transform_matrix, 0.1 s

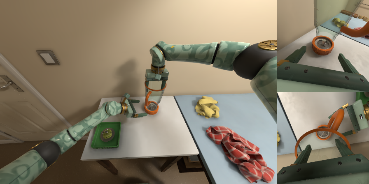R 551 -119 197, -1 -1 -100, -4 100 -1, 80. L 524 -41 57, 32 -84 -43, -94 -35 -1, 107. Base. Camera 140 -3 550, 74 -4 -67, -5 -100 0
right matrix: -0.999 -0.038 -0.007 0.551 -0.038 0.999 -0.009 -0.119 0.007 -0.009 -1.000 0.197; gripper: 0.080
left matrix: 0.144 -0.936 0.321 0.524 -0.405 -0.352 -0.844 -0.041 0.903 -0.009 -0.429 0.057; gripper: 0.107
base: 0.000 0.000 0.000

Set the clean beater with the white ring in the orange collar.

right matrix: -0.999 -0.040 -0.005 0.552 -0.040 0.999 -0.006 -0.117 0.006 -0.006 -1.000 0.186; gripper: 0.110
left matrix: 0.145 -0.935 0.324 0.524 -0.404 -0.354 -0.844 -0.042 0.903 -0.008 -0.429 0.058
